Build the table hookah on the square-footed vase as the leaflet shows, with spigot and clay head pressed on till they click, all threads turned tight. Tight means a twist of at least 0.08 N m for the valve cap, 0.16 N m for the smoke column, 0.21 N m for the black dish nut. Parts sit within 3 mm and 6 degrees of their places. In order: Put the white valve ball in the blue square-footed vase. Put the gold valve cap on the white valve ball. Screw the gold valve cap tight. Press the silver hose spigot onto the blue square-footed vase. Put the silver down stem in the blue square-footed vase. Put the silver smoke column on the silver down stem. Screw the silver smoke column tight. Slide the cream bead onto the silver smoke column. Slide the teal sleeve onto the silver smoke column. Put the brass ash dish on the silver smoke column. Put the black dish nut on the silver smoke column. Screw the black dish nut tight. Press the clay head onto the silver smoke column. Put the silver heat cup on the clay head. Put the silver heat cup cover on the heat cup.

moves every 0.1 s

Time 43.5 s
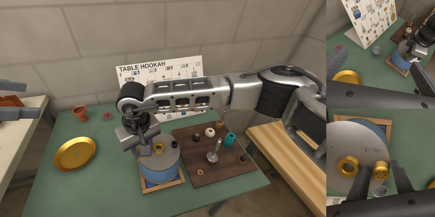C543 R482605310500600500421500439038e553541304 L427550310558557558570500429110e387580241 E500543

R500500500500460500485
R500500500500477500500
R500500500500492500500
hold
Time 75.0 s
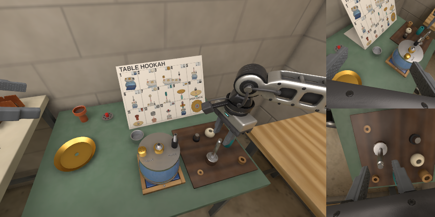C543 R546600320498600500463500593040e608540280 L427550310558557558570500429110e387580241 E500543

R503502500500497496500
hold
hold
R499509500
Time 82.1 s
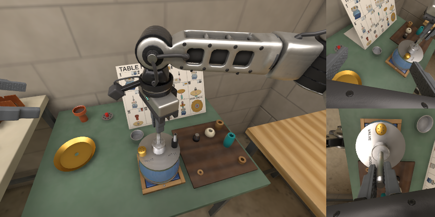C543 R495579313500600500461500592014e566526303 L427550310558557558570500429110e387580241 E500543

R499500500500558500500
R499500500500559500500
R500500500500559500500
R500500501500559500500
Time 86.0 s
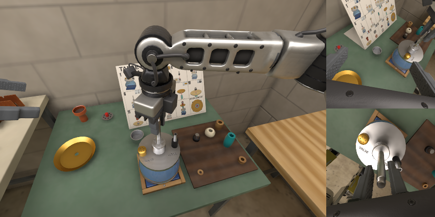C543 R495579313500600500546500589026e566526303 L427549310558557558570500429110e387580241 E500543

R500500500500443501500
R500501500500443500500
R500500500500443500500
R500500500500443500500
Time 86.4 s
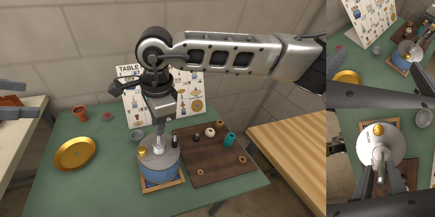C543 R494579313500600500463500593026e566527303 L427549310558557558570500429110e387580241 E500543

R500500500500443500500e500499500
R500500500500443500500
R500500500500443500500
R500500500500443500500
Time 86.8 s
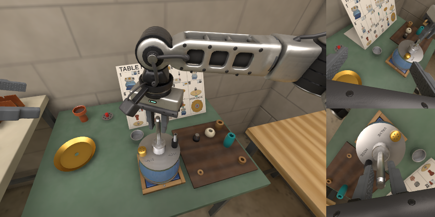C543 R495579313500600500403500524026e566528304 L427550310558557558570500429110e387580241 E500543

R500500500500443500500
R500500500500443500500
R500500500500444500500
R500500500500450500500
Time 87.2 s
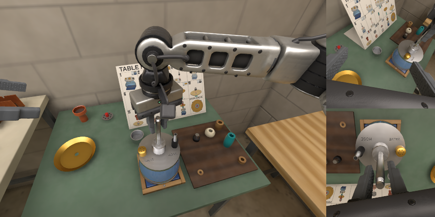C543 R495579313500600500412500453026e566528304 L427550310558557558570500429110e387580241 E500543

R500500500500460500485
R500500500500476500500
hold
hold
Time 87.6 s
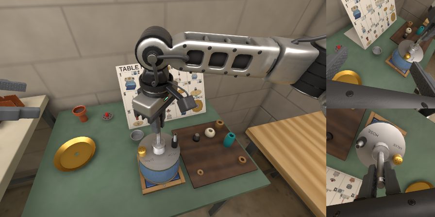C543 R495579313500600500445500417014e566529304 L427550310558557558570500429110e387580241 E500543

R499500499500503500500
R499500499500516500500
R499500499500532500500
R500500499500546500500
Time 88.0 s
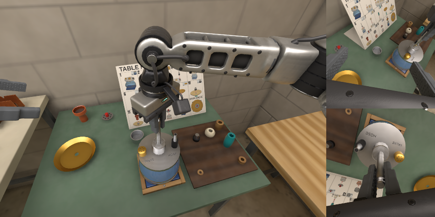C543 R495579313500600500432500427014e566529304 L427550310558557558570500429110e387580241 E500543

R500500499500554500500
R500500499500557500500
R499500500500558500500e499496500
R499500500500558500500
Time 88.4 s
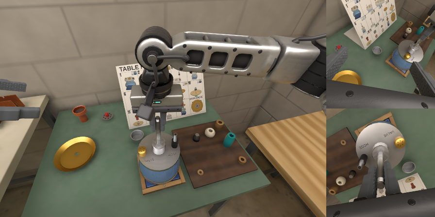C543 R495579313500600500400500496014e566528304 L427550310558557558570500429110e387580241 E500543

R500500500500557500500
R500500500500557500500
R500500500500557500500
R500500500500557500500
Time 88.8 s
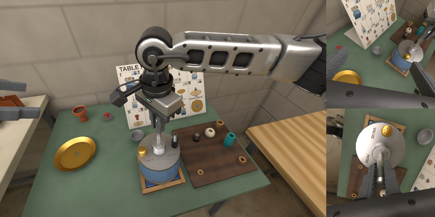C543 R494579313500600500439500579014e566527303 L427550310558557558570500429110e387580241 E500543

R500500500500557500500
R500500500500558500500
R500500499500558500500e499496500
R500500499500557500500
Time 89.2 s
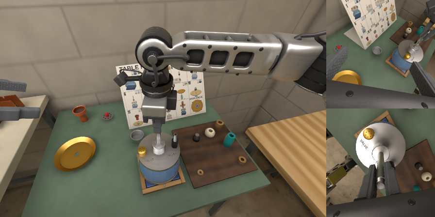C543 R494579313500600500509500600014e566526303 L427550310558557558570500429110e387580241 E500543

R500500499500557500500
R500500499500557500500
R500500499500557500500
R500500499500557500500e501493499
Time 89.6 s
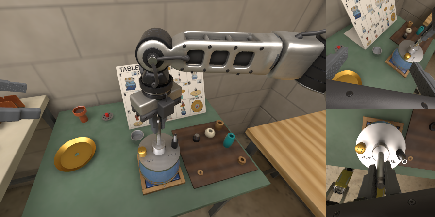C543 R494580313500600500586500551014e566526303 L427550310558557558570500429110e387580241 E500543

R500500499500557500500
R500500499500558500500
R500500498500558500500
R500500498500557500500
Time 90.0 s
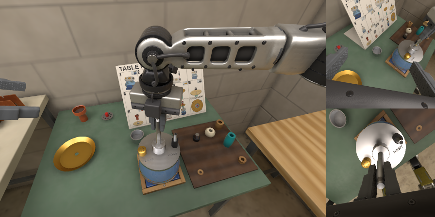C543 R495579313500600501595500468014e566522303 L427549310558557558570500429110e387579241 E500543

R499500499500555500500
R499500499500549500500
R499500499500541500500
R499500499500524500500
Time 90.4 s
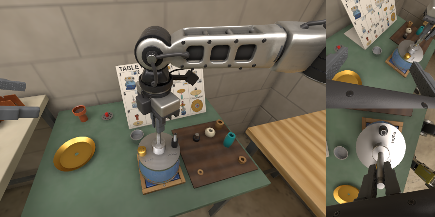C543 R495579313500600501556500417014e566521303 L427549310558557558570500429110e387579241 E500543

hold
hold
hold
R499500499500500500512
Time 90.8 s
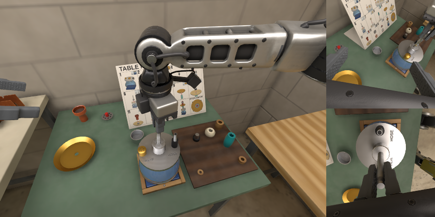C543 R495579313501600500543500410014e566521303 L427549310558557558570500429110e387579241 E500543

hold
hold
hold
R500500500500491500500
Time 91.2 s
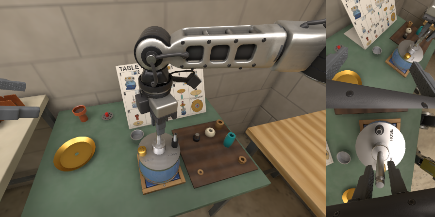C543 R494579313501600500544500410026e565521303 L427549310558557558570500429110e387579241 E500543

R500500500500476500500
R500500500500461500500
R500500500500450500500
R500500500500445500500
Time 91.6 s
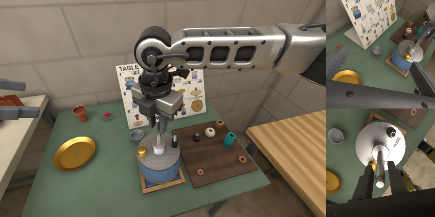C543 R494579313500600501588500452026e566522303 L427549310558557558570500429110e387579241 E500543

R500500500500443500500
R500500500500443500500
R500500500500443500500
R500500500500443500500
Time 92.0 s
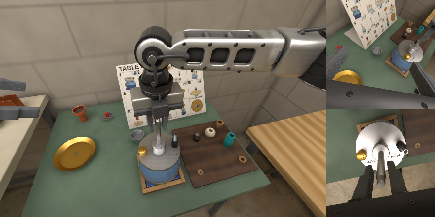C543 R494579313500600501597500524026e566524303 L427549310558557558570500429110e387579241 E500543

R500500500500443500500
R500500501500443500500
R500500501500443500500
R500500500500443500500
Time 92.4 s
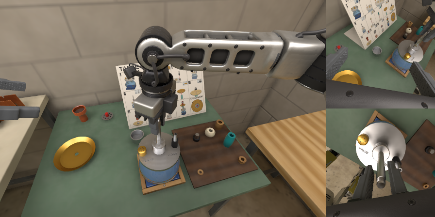C543 R494579313500600500546500589026e566526303 L427549310558557558570500429110e387579241 E500543

R500500499500442500500
R500500500500442500500
R500501500500443500500
R500501500500443500500
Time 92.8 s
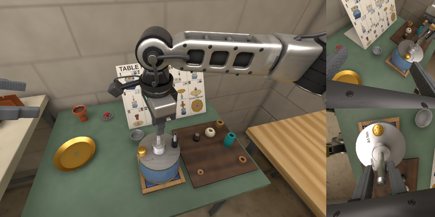C543 R494579313500600500454500589026e566527303 L427549310558557558570500429110e387579241 E500543

R500500500500443500500e500498500
R500499500500443500500
R500500500500443500500
R500501500500443500500
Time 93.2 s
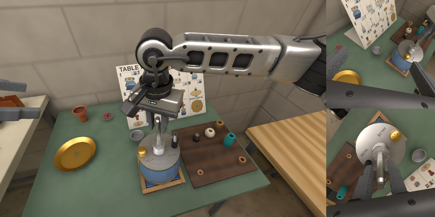C543 R494580313500600500403500525026e566528304 L427550310558557558570500429110e387580241 E500543

R500500500500443500500
R500500500500443500500
R500500500500443500500
R500500500500447500500
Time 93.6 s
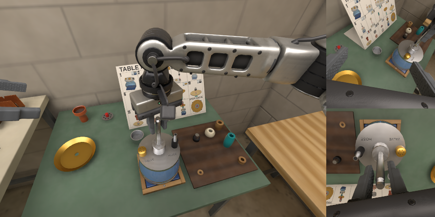C543 R494580313500600500417500444026e566529304 L427550310558557558570500429110e387580241 E500543

R500500500500454500500
R500500500500468500485
R500500500500485500500
hold
